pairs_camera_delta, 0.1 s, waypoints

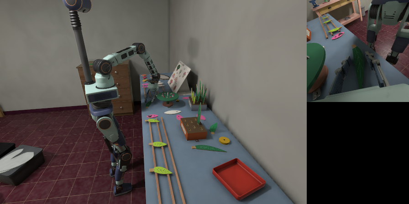R -38 -14 1441, -24 87 -44, -95 -10 31, 55. Base. Camera 1460, -4 -90 -43

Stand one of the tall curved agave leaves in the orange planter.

position x=+0 y=+6 z=+3 rotation rx=+0.3 ry=-0.1 rz=+0.0
